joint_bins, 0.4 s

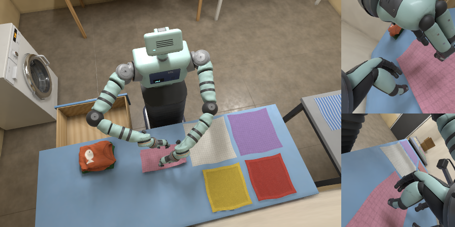R joints 79 60 -86 106 110 -41 -26, 465 -98 873, 10 0 -99, 4 100 1, 30, tips 12 18 104, 18 60 105, 3 61 105. L joints 85 16 -74 53 116 -57 -30, 571 -98 872, 10 1 -99, -5 100 0, 29, tips 13 -19 104, 18 -61 105, 4 -61 105. Torso joints 238. Base. Camera 832 -135 2147, -42 10 -90, 22 98 0

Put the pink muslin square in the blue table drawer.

118 120 128 117 126 131 116 93 128 128 128 128 128 128 128 128 128 121 111 136 98 134 122 100 93 128 128 128 128 128 128 128 128 128 128 128 128 128
